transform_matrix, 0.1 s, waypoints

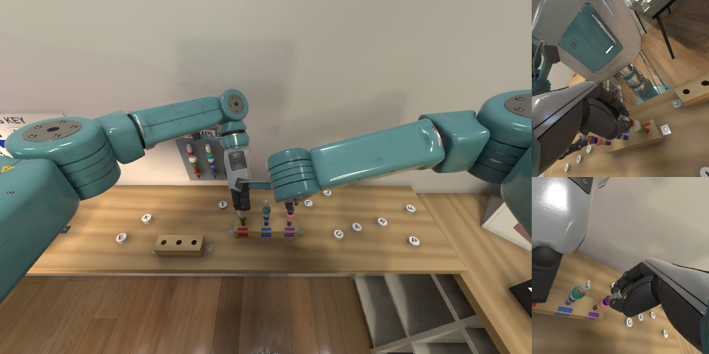R 452 -64 140, 0 0 -100, 92 -39 0, 6, tips 15 36 124, 24 58 126, 7 56 125. L 456 63 140, -1 -1 -100, 96 29 -2, 5, tips 15 -38 123, 23 -58 124, 6 -58 124. Base. Head 0 45. Camera 136 0 548, 71 0 -71, 0 -100 0
right matrix: 0.388 0.922 0.002 0.452 0.922 -0.388 0.003 -0.064 0.004 0.000 -1.000 0.140; gripper: 0.006; thumb: 0.015 0.036 0.124; index: 0.024 0.058 0.126; middle: 0.007 0.056 0.125
left matrix: -0.293 0.956 -0.012 0.456 0.956 0.293 -0.011 0.063 -0.007 -0.015 -1.000 0.140; gripper: 0.005; thumb: 0.015 -0.038 0.123; index: 0.023 -0.058 0.124; middle: 0.006 -0.058 0.124
base: 0.000 0.000 0.000
head: 0.000 0.785

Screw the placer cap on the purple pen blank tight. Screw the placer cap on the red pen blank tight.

right matrix: 0.425 0.905 -0.001 0.451 0.905 -0.425 -0.005 -0.065 -0.005 0.001 -1.000 0.140; gripper: 0.000; thumb: 0.017 0.044 0.122; index: 0.022 0.053 0.123; middle: 0.006 0.053 0.123
left matrix: -0.252 0.968 -0.001 0.458 0.968 0.252 0.000 0.064 0.000 -0.001 -1.000 0.140; gripper: 0.000; thumb: 0.016 -0.049 0.119; index: 0.022 -0.051 0.122; middle: 0.006 -0.053 0.122
base: -0.001 0.000 0.000
head: -0.004 0.786
